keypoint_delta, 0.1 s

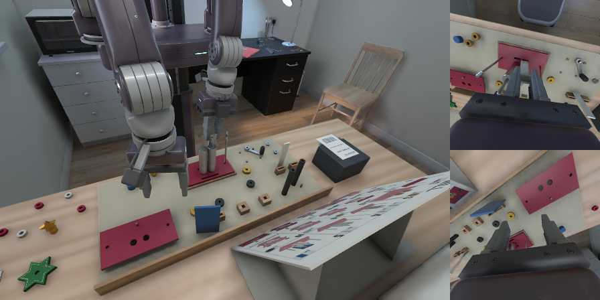R -106 354 280, 0 100 0, -100 0 -9, 66. L -19 357 486, -12 99 -6, 89 14 43, 21. Base. Camera 497, 3 65 76, 100 -5 0

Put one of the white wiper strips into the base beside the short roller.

R500500501 L500510501481497489518502507 B500500500
